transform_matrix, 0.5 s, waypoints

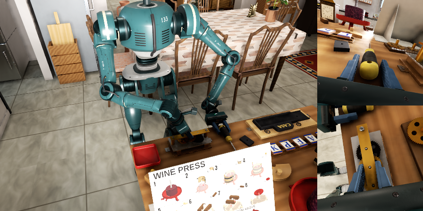R 491 71 78, 0 51 -86, 100 0 0, 24. L 465 278 16, 100 -5 -4, -5 -100 0, 46. Base. Camera 1154 -261 816, -76 21 -61, 28 96 -1
right matrix: -0.004 1.000 0.000 0.491 0.860 0.004 0.511 0.071 0.511 0.002 -0.860 0.078; gripper: 0.024
left matrix: 0.037 -0.054 0.998 0.465 0.002 -0.999 -0.054 0.278 0.999 0.004 -0.037 0.016; gripper: 0.046
base: 0.000 0.000 0.000

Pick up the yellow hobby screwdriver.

right matrix: -0.005 1.000 0.001 0.490 0.860 0.004 0.511 0.071 0.511 0.003 -0.860 0.087; gripper: 0.000
left matrix: 0.034 -0.055 0.998 0.428 0.001 -0.999 -0.055 0.281 0.999 0.003 -0.034 0.027
